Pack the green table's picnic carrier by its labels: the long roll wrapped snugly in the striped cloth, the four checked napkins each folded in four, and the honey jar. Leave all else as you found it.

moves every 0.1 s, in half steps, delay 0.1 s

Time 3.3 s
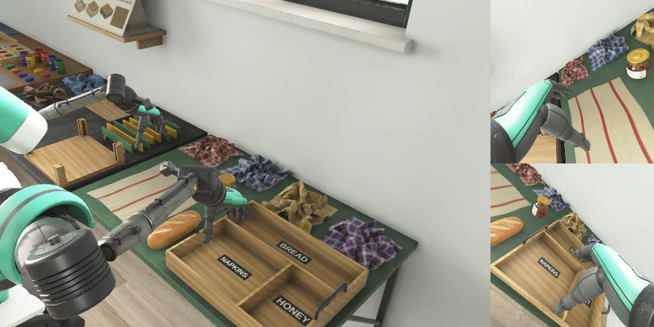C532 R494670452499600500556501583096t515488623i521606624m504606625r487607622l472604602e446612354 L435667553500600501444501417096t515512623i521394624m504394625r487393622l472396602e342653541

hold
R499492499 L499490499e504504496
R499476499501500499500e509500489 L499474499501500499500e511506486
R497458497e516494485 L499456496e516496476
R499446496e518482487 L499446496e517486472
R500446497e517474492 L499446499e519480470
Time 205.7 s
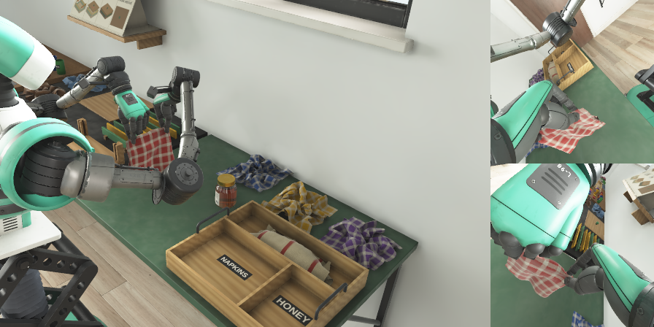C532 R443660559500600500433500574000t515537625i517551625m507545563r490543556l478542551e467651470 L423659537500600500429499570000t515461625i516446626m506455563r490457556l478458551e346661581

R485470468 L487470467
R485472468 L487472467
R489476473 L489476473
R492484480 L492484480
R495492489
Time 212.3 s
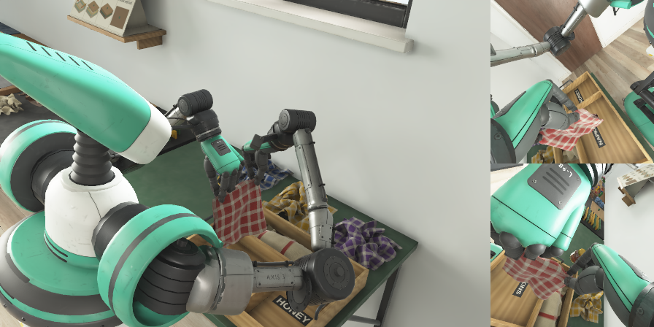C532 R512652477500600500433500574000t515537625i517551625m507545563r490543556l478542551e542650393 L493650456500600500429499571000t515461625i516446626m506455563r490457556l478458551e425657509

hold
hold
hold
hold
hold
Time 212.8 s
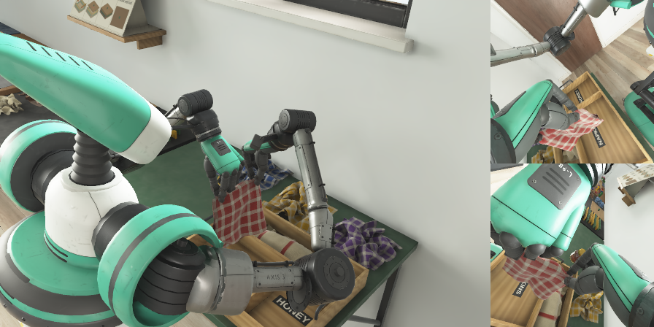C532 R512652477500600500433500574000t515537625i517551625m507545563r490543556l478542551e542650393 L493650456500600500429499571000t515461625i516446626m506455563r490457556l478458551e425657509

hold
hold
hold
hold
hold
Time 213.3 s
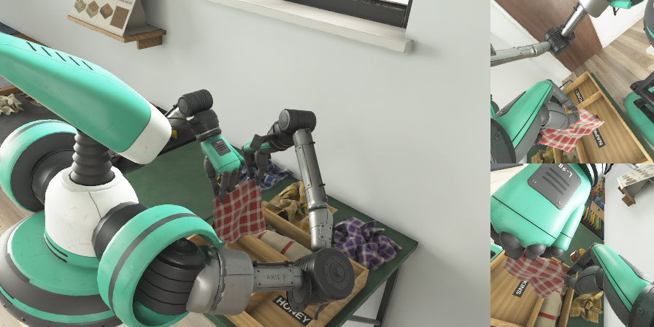C532 R512652477500600500433500574000t515537625i517551625m507545563r490543556l478542551e542650393 L493650456500600500429499571000t515461625i516446626m506455563r490457556l478458551e425657509

hold
R505500493 L505500493
R512502486 L512502486
R519504476 L517504478
R522504471 L524506473
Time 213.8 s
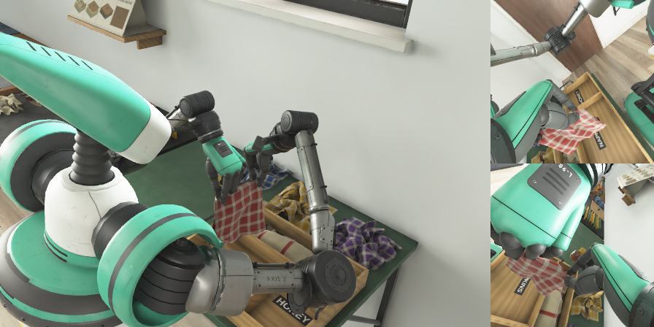C532 R514652475500600500433500574000t515537625i517551625m507545563r490543556l478542551e543650392 L494651454500600500429499571000t515461625i516446626m506455563r490457556l478458551e426657509

R525504471 L526506469
R525504471 L526506469
R526506469 L525506471
R526508469 L525506471
R525508471 L525506471
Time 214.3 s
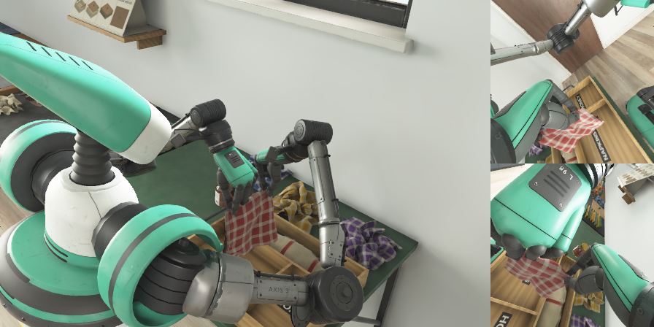C532 R521653467500600500433500574000t515537625i517551625m507545563r490543556l478542551e545652384 L501653446499600500429499571000t515461625i516446626m506455563r490457556l478458551e433656505

R525508471 L525508471
R525506471 L526510472
R525508471 L526508472498498499500e517488492
R526510472 L525510471e514478500
R526510472 L525510471e517484497
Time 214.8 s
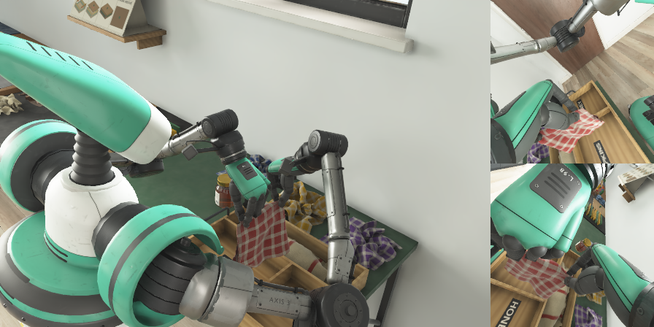C532 R527656460500600500433500574000t515537625i517551625m507545563r490543556l478542551e545653375 L508655438499600500429500570000t515461625i516446626m506455563r490457556l478458551e439655502

R526512472 L526512472
R526510472 L528510473
R526512472 L525512474
R525514474 L525512474
R525516474 L525514474
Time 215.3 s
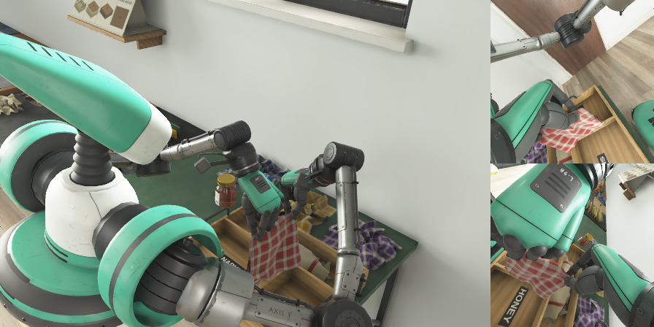C532 R535659452500600500433500574000t515537625i517551625m507545563r490543556l478542551e545654367 L515658431500600500429500570000t515461625i516446626m506455563r490457556l478458551e445653499

R524518475 L524518475
R518524481 L518526481
R512532486 L511532488
R507536493 L505536493
R502536497 L502536497
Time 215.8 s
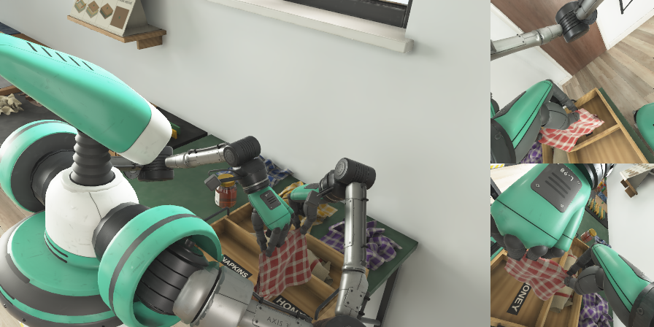C532 R539666447500600500433500574000t515537625i517551625m507545563r490543556l478542551e544655359 L520665426500600500429500570000t515461625i516446626m506455563r490457556l478458551e448654495

R494532505 L495532504
R485524514 L487526513
R478516521 L478516521
R473508525 L472508527
R471504529 L471504529
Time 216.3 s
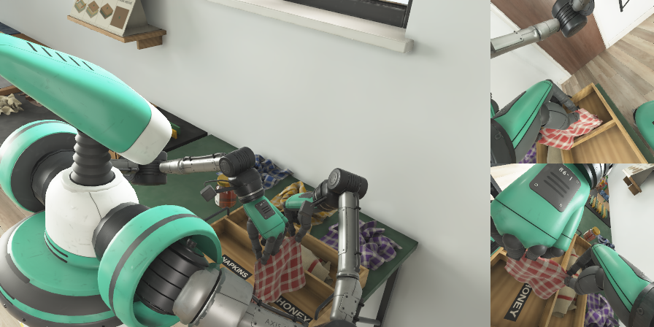C532 R536673450500600500433500574000t515537625i517551625m507545563r490543556l478542551e543658359 L517672429500600500429500570000t515461625i516446626m506455563r490457556l478458551e443659496

R471504529 L469504527
R471506529 L472506527e468516512
R472506527 L472506527e469518510
R472506527 L472508527
R472510527 L472510527
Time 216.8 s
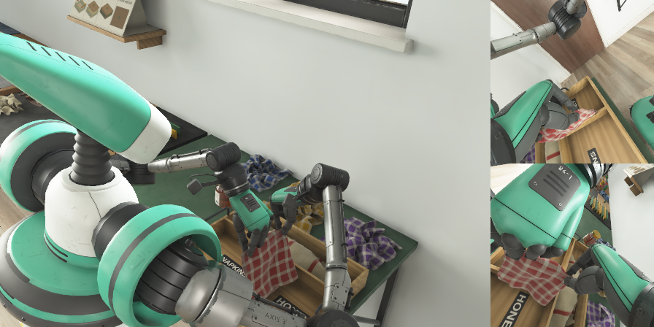C532 R529674457500600500433500574000t515537625i517551625m507545563r490543556l478542551e542660366 L509673436500600500429500570000t515461625i516446626m506455563r490457556l478458551e435662501

R474512528 L472510527
R475514526 L472512527
R473514525 L473514525
R473514525 L474516524
R475516526 L474516524
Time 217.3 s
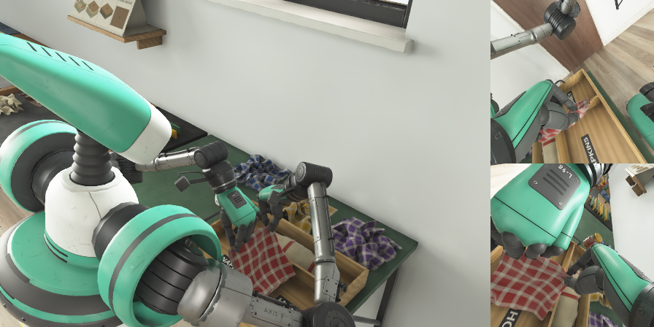C532 R522678465500600500433500574000t515537625i517551625m507545563r490543556l478542551e541663372 L502677443500600500429500570000t515461625i516446626m506455563r490457556l478458551e425665505

R476518525 L476518525
R475520522 L476520525
R475520522 L474522524
R477522523 L475522522
R478524521 L478524521
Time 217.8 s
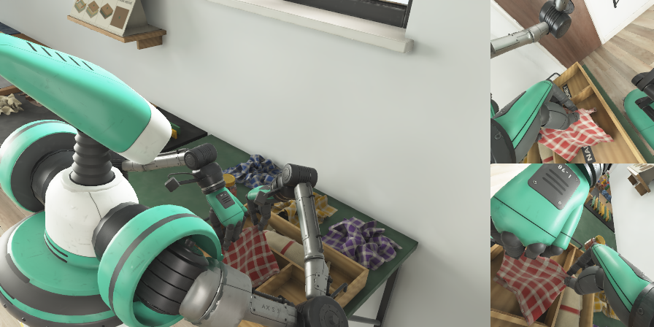C532 R515683471500600500433500574000t515537625i517551625m507545563r490543556l478542551e539666378 L496682450500600500429500570000t515461625i516446626m506455563r490457556l478458551e414667507

R479528520 L479526520
R480528518 L482528516
R487524513 L487524513
R490518508 L490518510
R497510505 L495510504
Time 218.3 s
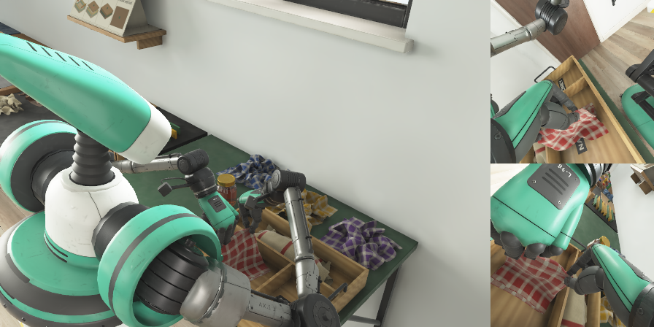C532 R511690476500600500433500574000t515537625i517551625m507545563r490543556l478542551e536668381 L491689454500600500429500570000t515461625i516446626m506455563r490457556l478458551e405668508

hold
hold
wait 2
R498490499 L500492500
R498480499 L500482500
R500470500 L500470500
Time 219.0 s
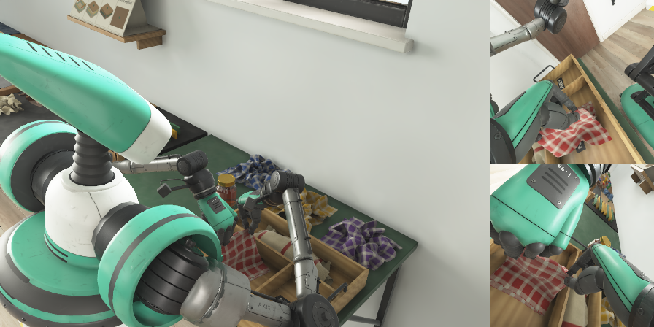C532 R510690476500600500433500574000t515537625i517551625m507545563r490543556l478542551e536669381 L491689455500600500429500570000t515461625i516446626m506455563r490457556l478458551e403668508

R501464498 L500464500
R501460498 L501460498
R501458498500498500500 L502458497
R501460498 L502460497
R502460497 L502460497
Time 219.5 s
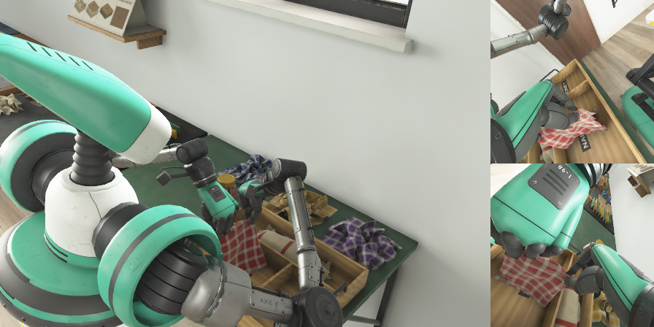C532 R511681476500600500433500574000t515537625i517551625m507545563r490543556l478542551e538666384 L491680455500600500429500570000t515461625i516446626m506455563r490457556l478458551e407665510

R503460495 L504460498
R505460493e511478505 L506460495
R508462491 L508462491
R513464487 L512466486
R517470482 L517470482
